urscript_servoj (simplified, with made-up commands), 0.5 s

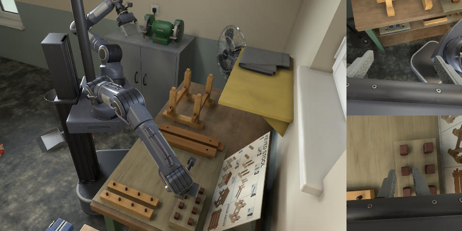R joints 56 52 -5 44 18 82 -126, 412 -631 119, 22 41 -88, 88 -47 0, 30. L joints -45 -66 -31 112 -31 99 -40, 190 381 376, 43 -44 -79, -71 -70 0, 110. Torso joints 564. Base. Camera 265 -1164 928, 11 77 -62, 99 -10 5
right: servoj([0.9852, 0.9001, -0.0865, 0.7708, 0.3081, 1.4389, -2.2002])
right: rq_move(185)
left: servoj([-0.7850, -1.1521, -0.5437, 1.9461, -0.5467, 1.7205, -0.6901])
left: rq_move(1)
set_torso([0.564])
set_base([0.000, 0.000, 0.0000])

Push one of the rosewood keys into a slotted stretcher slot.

right: servoj([0.9932, 0.9744, -0.0812, 0.7557, 0.3057, 1.3816, -2.2168])
